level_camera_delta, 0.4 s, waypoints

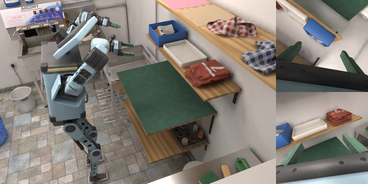R -75 721 1303, 97 24 6, 7 0 -100, 110. L -195 720 1678, 91 41 9, -27 40 87, 109. Base. Camera 2092, -3 64 77, 100 5 0

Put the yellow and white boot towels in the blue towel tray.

done
